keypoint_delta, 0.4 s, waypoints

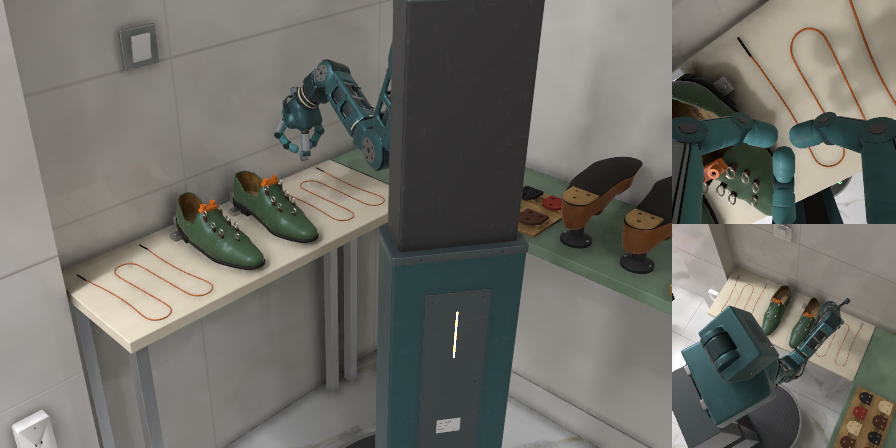R -93 800 1768, -5 98 20, 95 11 -29, 12, tips 0 -15 137, 12 7 136, -13 7 136. Base. Camera 934, -1 49 87, 100 1 0

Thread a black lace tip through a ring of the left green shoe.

R478619534508508451518501452t500500500i500500500m500500500 B500500500
